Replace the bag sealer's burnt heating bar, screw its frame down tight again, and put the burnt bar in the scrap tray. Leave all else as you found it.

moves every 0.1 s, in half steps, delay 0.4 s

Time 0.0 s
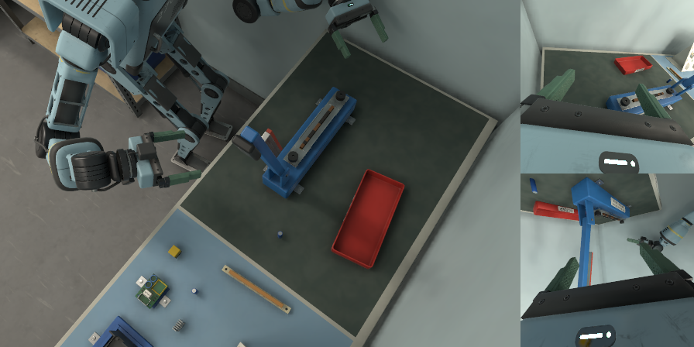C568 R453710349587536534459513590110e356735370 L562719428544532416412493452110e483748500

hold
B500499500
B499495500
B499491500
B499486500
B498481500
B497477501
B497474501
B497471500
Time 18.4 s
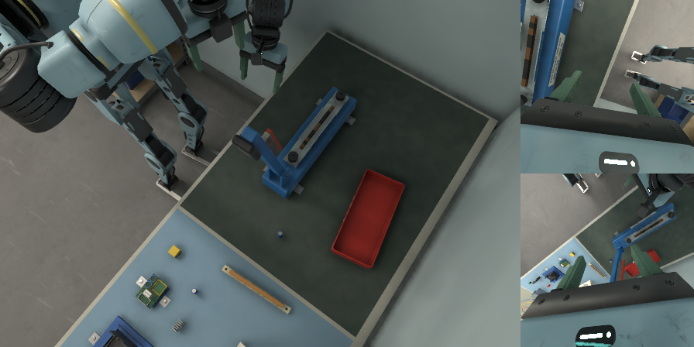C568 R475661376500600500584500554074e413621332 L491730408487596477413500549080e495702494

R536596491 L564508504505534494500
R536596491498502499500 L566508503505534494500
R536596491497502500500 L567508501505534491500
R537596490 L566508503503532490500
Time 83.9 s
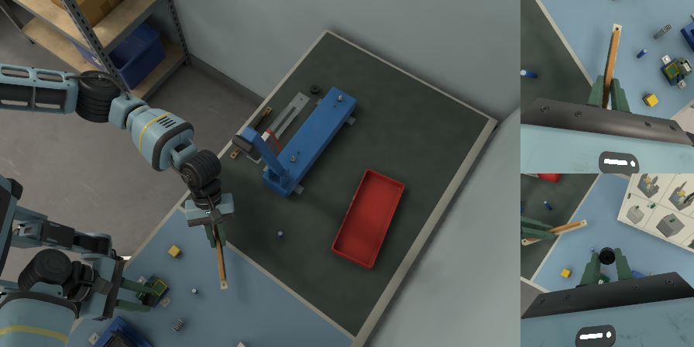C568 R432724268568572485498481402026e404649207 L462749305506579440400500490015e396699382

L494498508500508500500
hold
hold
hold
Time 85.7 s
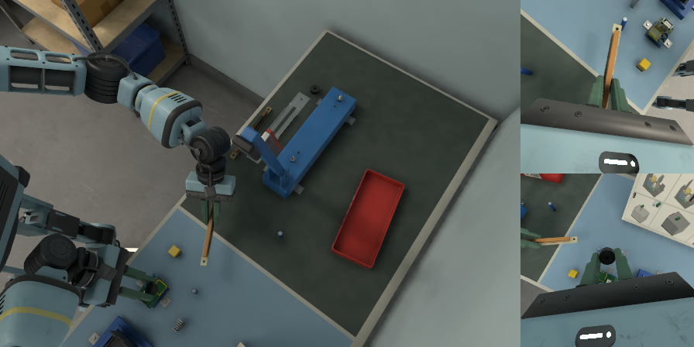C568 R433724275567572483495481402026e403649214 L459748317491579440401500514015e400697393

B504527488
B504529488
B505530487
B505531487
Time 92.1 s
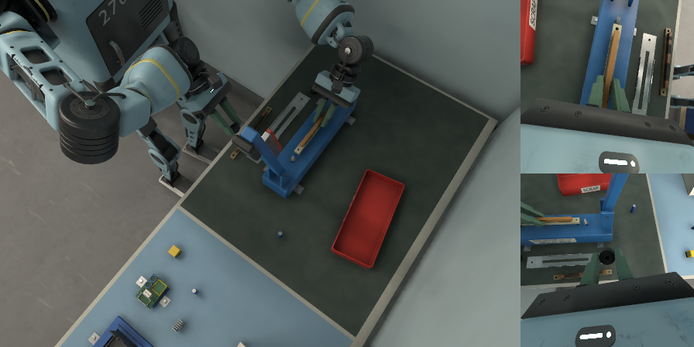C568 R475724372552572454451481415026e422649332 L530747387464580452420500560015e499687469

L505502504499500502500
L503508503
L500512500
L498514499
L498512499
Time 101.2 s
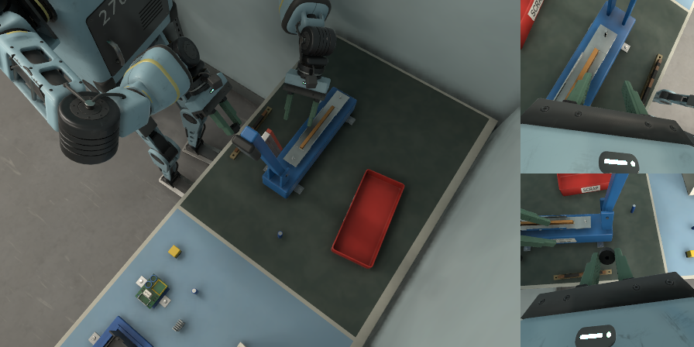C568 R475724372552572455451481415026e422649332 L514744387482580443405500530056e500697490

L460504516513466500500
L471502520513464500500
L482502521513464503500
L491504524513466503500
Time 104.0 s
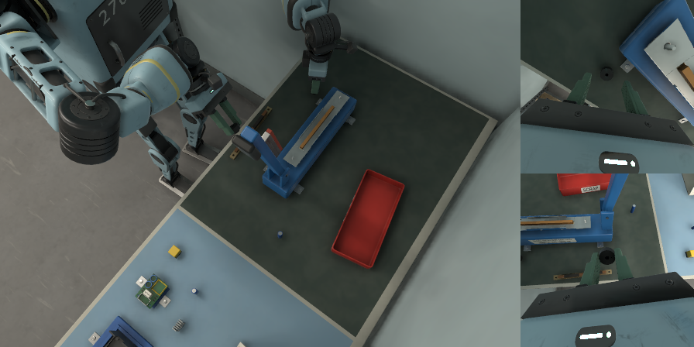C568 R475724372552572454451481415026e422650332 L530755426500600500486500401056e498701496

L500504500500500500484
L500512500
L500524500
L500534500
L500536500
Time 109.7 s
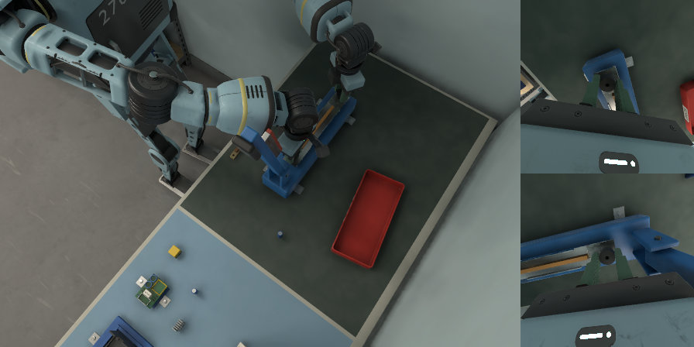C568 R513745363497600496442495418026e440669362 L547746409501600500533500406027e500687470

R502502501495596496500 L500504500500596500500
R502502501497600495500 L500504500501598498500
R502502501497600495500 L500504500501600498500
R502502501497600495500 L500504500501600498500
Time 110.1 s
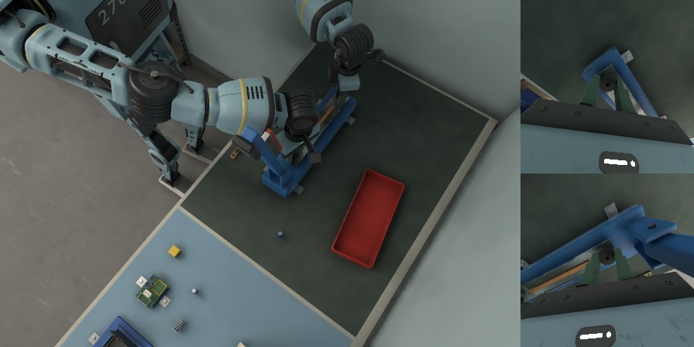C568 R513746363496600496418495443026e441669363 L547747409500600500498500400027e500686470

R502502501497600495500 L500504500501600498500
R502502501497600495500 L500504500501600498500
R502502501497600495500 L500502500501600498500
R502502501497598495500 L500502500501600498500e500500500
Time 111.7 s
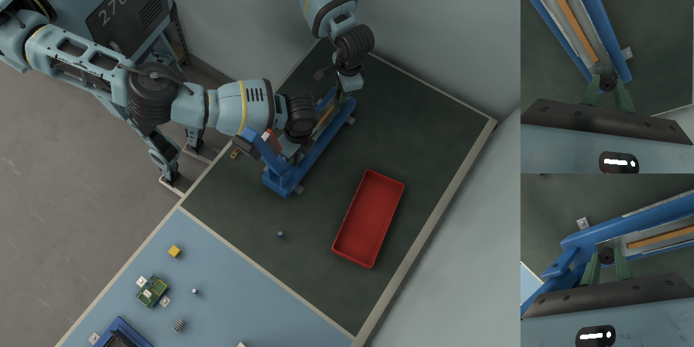C568 R513746363497600497573504568025e440670362 L547747409500600500487500599027e503680472

R500502503499498502512 L498502499499500502511
R500502503497494503500 L498502499499496502500
R500500503497484503500 L500502500500484500500
R500498500500448503500 L502500501500446500500
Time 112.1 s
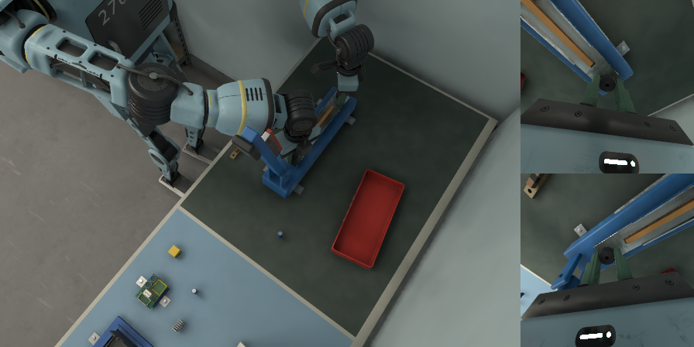C568 R513746363497600497584504554025e440669362 L547747409500600500504500600027e504680472

R498500499503410505500 L499500502500410500500
R498502499503394505500 L497502500499394502500e494514501
R500500500503390505500 L500502500499390502500
R498500499503390505500 L502500501500390500500
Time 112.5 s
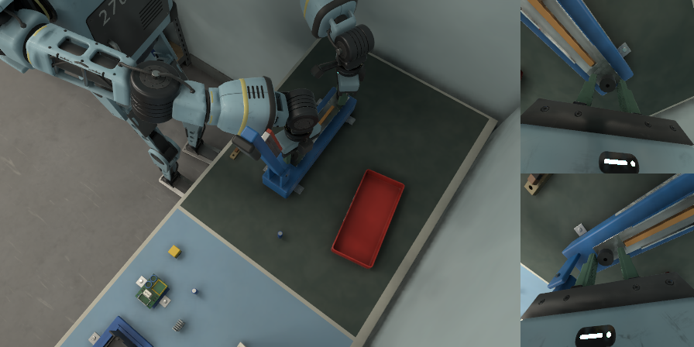C568 R513746364497600496578505563037e441670363 L547747409500600500494500600038e504680472

R500500500503390505500 L500500500500390500500
R500502500503390505500 L500502500499390502500
R500500500505390507500 L500500500499390502500
R500500500505392507500 L500500500500390500500
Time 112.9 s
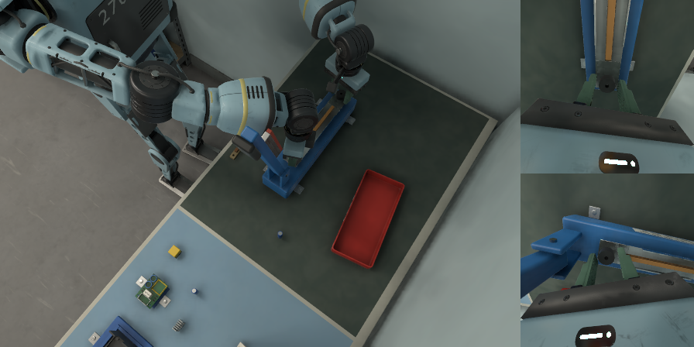C568 R513746363496600496499504600037e441670363 L547747409500600500418500557038e503682472

R500500500503392505500 L498500499500390500500
R500502500503390505500 L498502499500392500500
R500500500503390505500 L500502500499392502500e494514495
R500500500503390505500 L500502500499390502500
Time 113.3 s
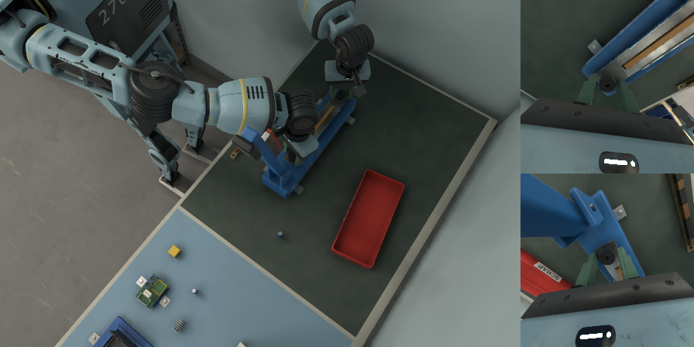C568 R513746363496600496426500567037e441670363 L547747409500600500402500478038e502683472

R501500498503390505500 L500500500500390500500
R500500500505390507500 L500498500500390500500
R499500502505390507500 L500502500499390502500
R500502500503392505500 L500502500499390502500
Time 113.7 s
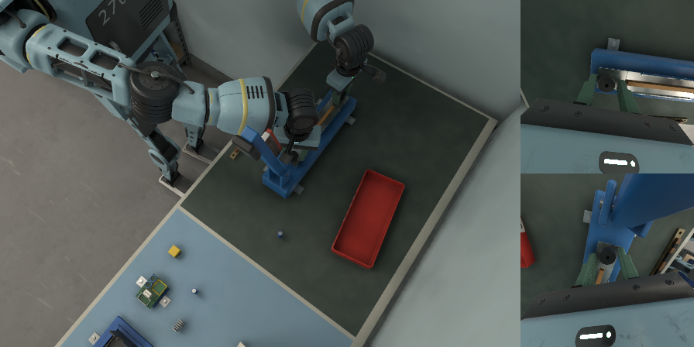C568 R513747363496600495400497501037e441670363 L546748409500600500441500419038e501685471

R501500498503398505500 L500500500500398500500
R500500500502436504500 L500500500500438500500
L500500500500478500500
hold
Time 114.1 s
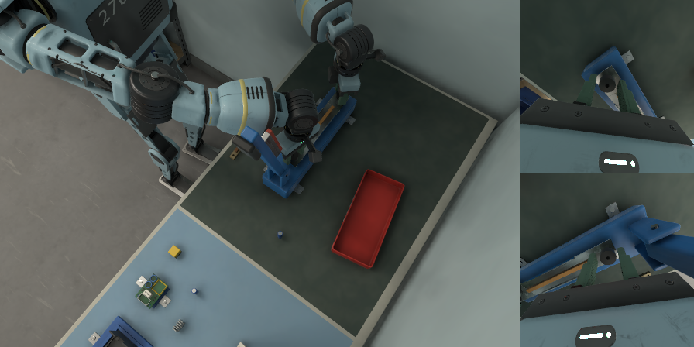C568 R513747363496600496432494427037e441670363 L547748409500600499520499402038e500687470

R498500499500500500500
hold
hold
R500500500500506500463 L500500500500506500462
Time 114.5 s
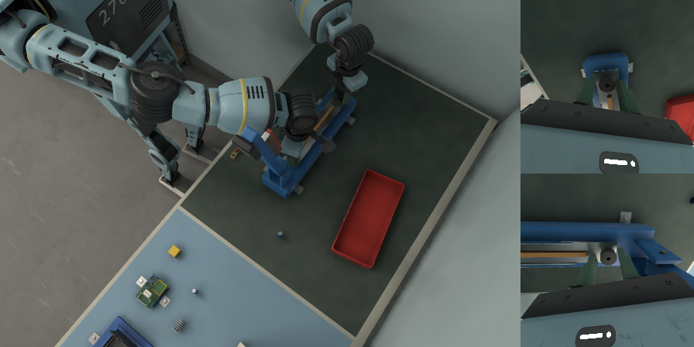C568 R513747363496600495464494407037e441670363 L547748409501600500555499417038e499687470

R502500501498516499500 L500500500500516500500
R502500501498552496500 L500500500500552500500
R502500501497590495500 L500500500500590500500
R502500501497606495500 L502500501501606498500e502496501
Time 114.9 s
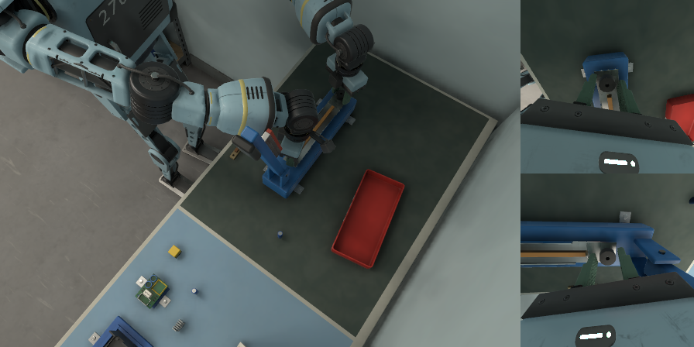C568 R513747363496600495464494407035e441670363 L547748409501600500555499416038e499687470

R502500501497608495500 L502500501501608498500
R502500501497610495500 L498502499500610500500
R502500501497610495500 L498502499500610500500
R502502501497610495500 L500502500501610498500
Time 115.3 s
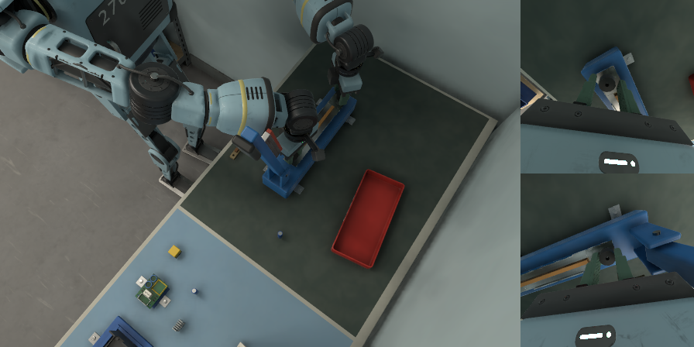C568 R513747363496600496419494442026e440670363 L547747409501600500500500400031e500686470

R502502501495610493500 L500502500501610498500
R502502501495608493500 L500502500501610498500
R502502501495608493500 L498502499501610498500
R502500501495610493500e501492496 L498502499501610498500
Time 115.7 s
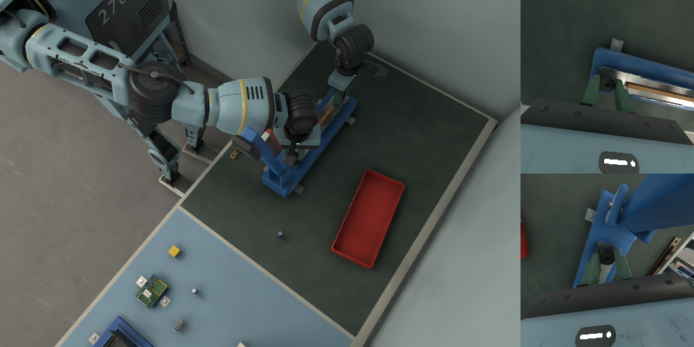C568 R513746363496600496401496511025e441670363 L547747409500600500434500425027e501685471

R502500501495610493500 L498502499501610498500
R502500501494610492500 L498502499500610497500
R502500501492610494500 L498502499500610497500
R502500501491608495500 L498502499500610497500
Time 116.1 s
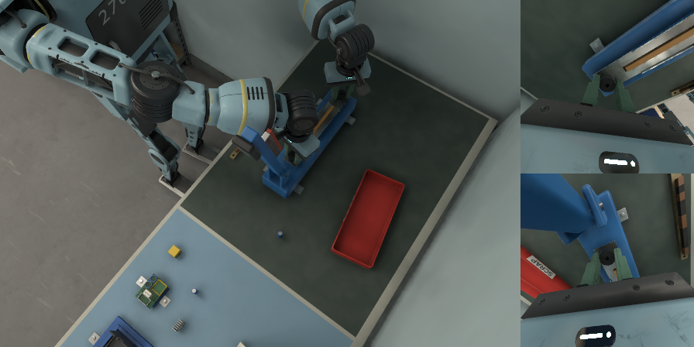C568 R513747363495600497440500580025e441670364 L547748409500600500400500498027e502683472

R502500501491608495500 L498502499500610497500
R502500501491610495500 L498502499501610498500e500502500
R502500501493602496500 L498502499501602498500
R502500501494564498500 L498502499500564500500
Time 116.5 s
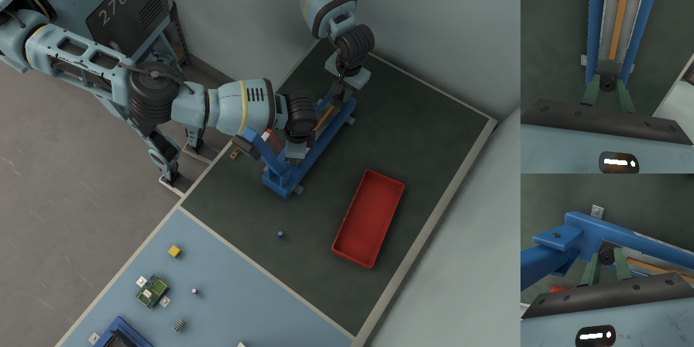C568 R513747363496600498519503598025e441670363 L547748409500600500431500572027e503681472

L498502499500524500500
hold
hold
R502500501497494500512 L498502499500494500511
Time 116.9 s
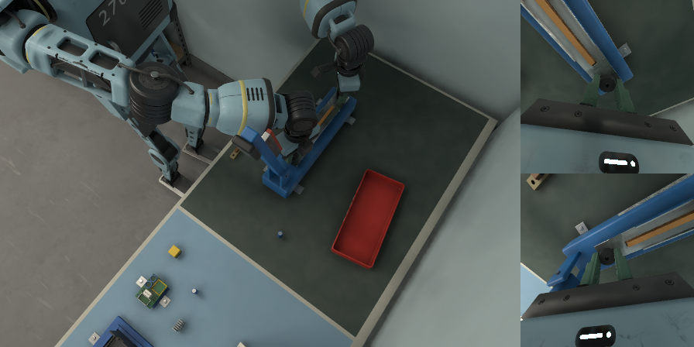C568 R513747363497600497583505556025e441669362 L547748409500600500502500600027e504680472

R502500501499482502500 L498502499499482502500
R502500501500446503500 L500500500499446502500
R500500500502410504500 L502498501500410500500
R498500499503394505500 L500500500500394500500
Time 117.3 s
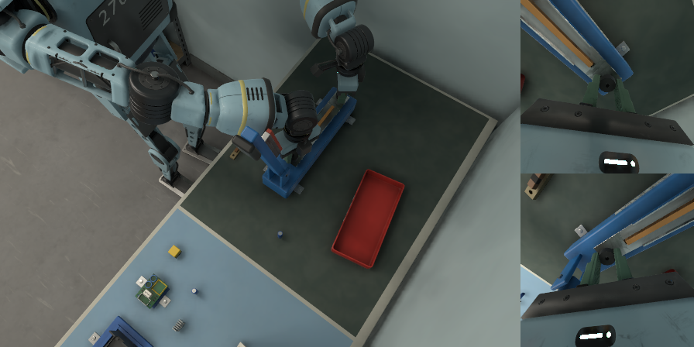C568 R513747363497600497583505555025e441669362 L547748409500600500504500600027e504680472

R498502499503392505500 L498502499500390500500
R500502500503390505500 L500500500500390500500
R500500500503390505500 L502500501499390502500
R500500500503390505500 L500500500499390502500
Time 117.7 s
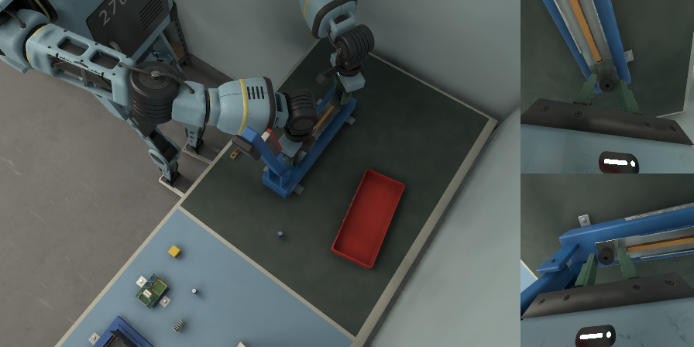C568 R513746363497600496548505587037e441669362 L547748409500600500457500590038e503681472

R498502499503392505500 L500500500500390500500e493512499
R500502500503392505500 L500502500500390500500
R500500500503390505500 L500502500500392500500
R500500500503390505500 L500500500500392500500
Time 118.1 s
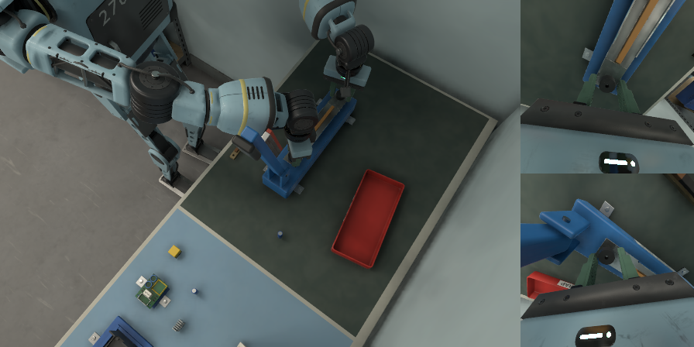C568 R513747363496600496469503595037e441670363 L547748409500600500404500529038e503682472

R500500500503390505500 L500500500499390502500
R500500500503390505500 L500500500499390502500
R500500500503390505500 L500500500500390500500
R500500500505392507500 L500500500500390500500e491514495
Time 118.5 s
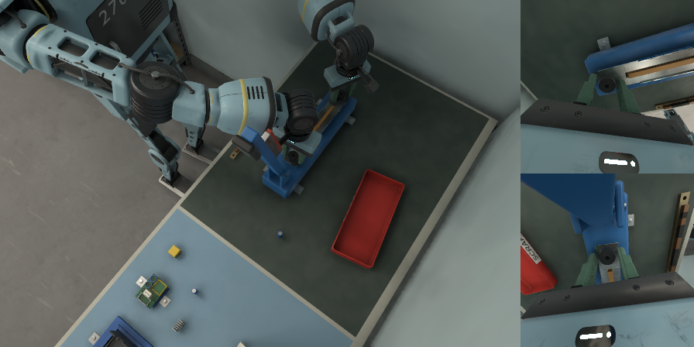C568 R513747363496600496409498541037e441670363 L547748409500600500413500450038e502684471

R499500502505392507500 L499500502500392500500
R499500502503390505500 L497502500499392502500
R501500498503398505500 L498500499499398502500
R501500498502436504500 L500500500500436500500
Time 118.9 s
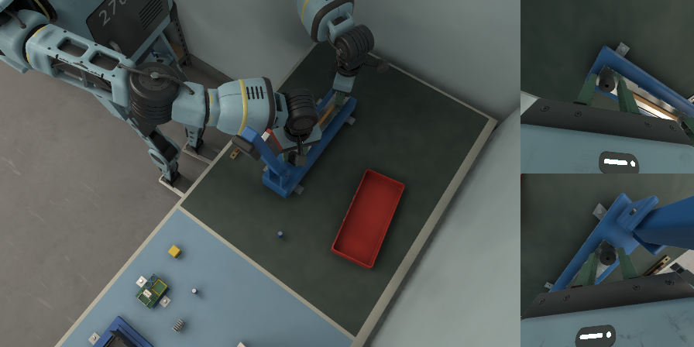C568 R513747363497600495408495461037e440670362 L547748409500600500478500402038e501685471

L500502500500476500500
R500500500500496500500
L500500500
hold
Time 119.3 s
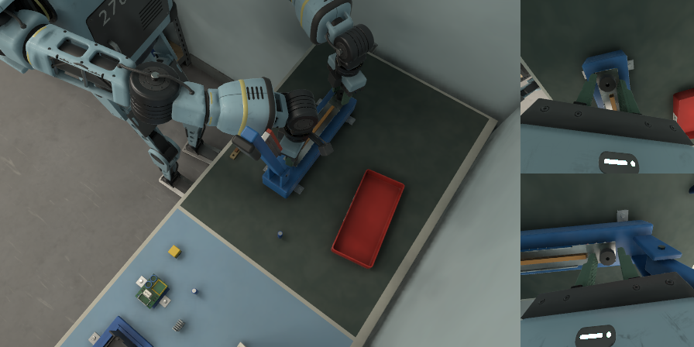C568 R513747363496600496460495409037e441670363 L546748409500600500551500414038e499688470

R500500500500502500463 L502500501500502500463
R500500500500506500500 L500500500500506500500
R500500500498516499500 L500500500500516500500
R500500500498552496500 L500500500501552498500
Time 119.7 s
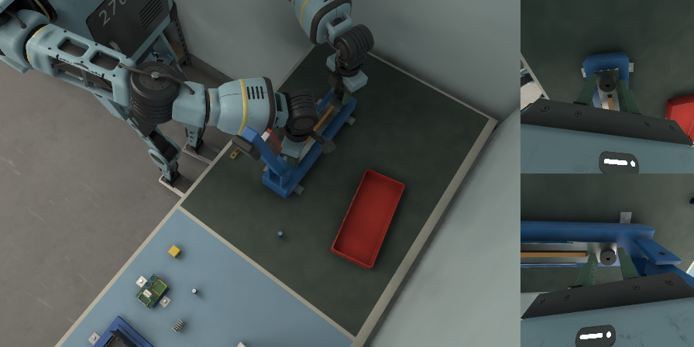C568 R513747363496600496464495407037e441670363 L546748409500600499555500417038e499688470

R500500500497588495500 L500500500501590498500
R502500501497606495500 L500500500501606498500
R500500503497610495500 L500500500501610498500
R500500503497610495500 L501500498501610498500
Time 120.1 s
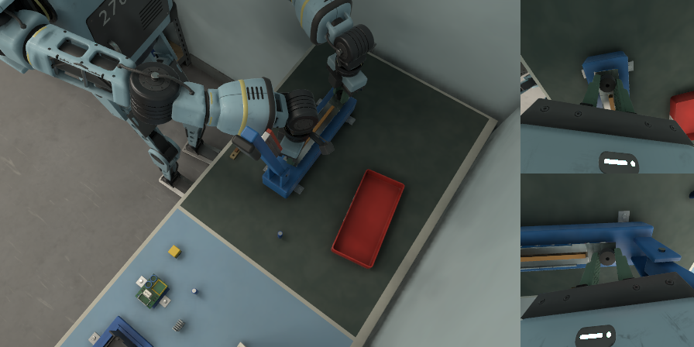C568 R513747363497600496447495415026e440670362 L546748409500600500539500408025e500687470

R502502501497608495500 L501500498501610498500
R502502501497610495500 L501500498501610498500
R502502501497610495500 L501500498501610498500
R502502501497610495500 L501500498501610498500e500498500
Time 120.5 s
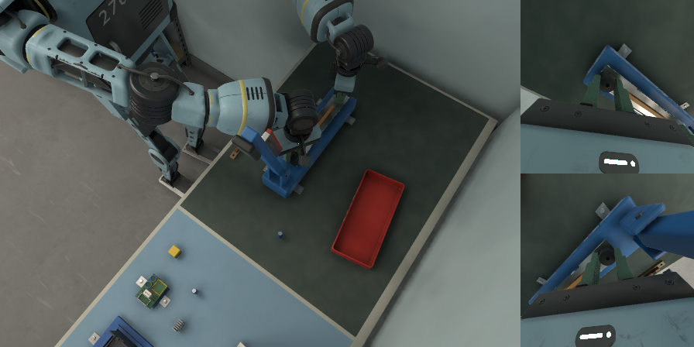C568 R513747363496600496402496480026e440670362 L546748409500600500460500409025e501685471

R502502501495610493500 L500500497501610498500
R502502501495610493500 L500500497500610497500
R502502501495608493500 L500500497500610497500
R502502501492608494500 L500500497500610497500
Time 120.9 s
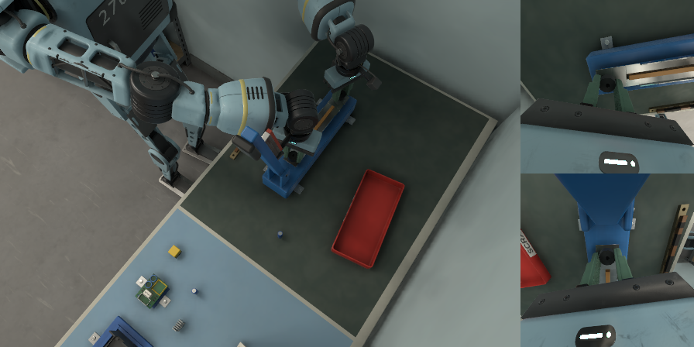C568 R513747363496600496413498549025e441670363 L546748409500600500409500458025e502684471

R502502501492610494500 L500500497500610497500
R502502501492610494500e502492501 L500500497500610497500
R502502501492610494500 L498500499500610497500
R502502501493608496500 L498500499500610497500
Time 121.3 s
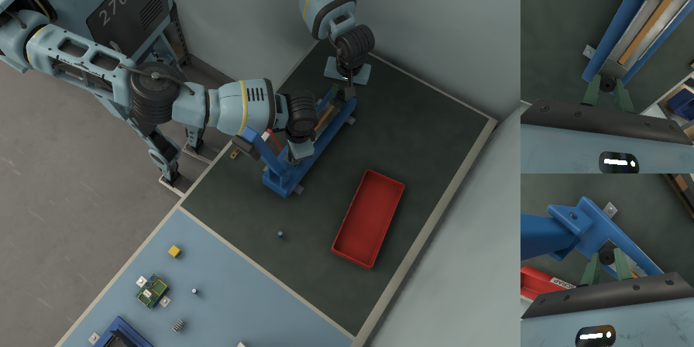C568 R513747363496600497477501597025e441670363 L547748409499600500408499538025e502683472

R502502501493602496500 L498500499500602497500
R502502501494564498500 L498500499498564499500
L498500499498524499500
hold
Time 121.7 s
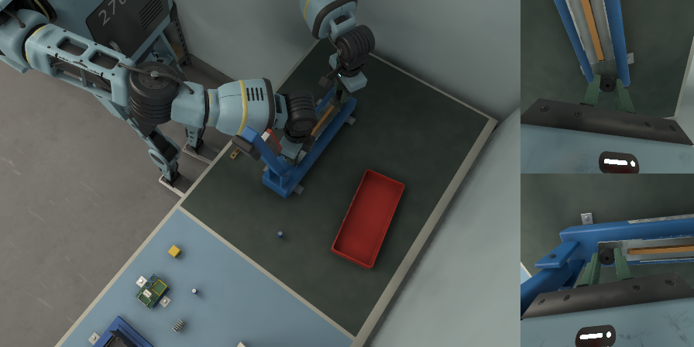C568 R513747363497600497557504582025e440669362 L547748409499600500466500594025e503681471

R502502501497500500500
hold
hold
R502502501498494499512 L498500499498494499512
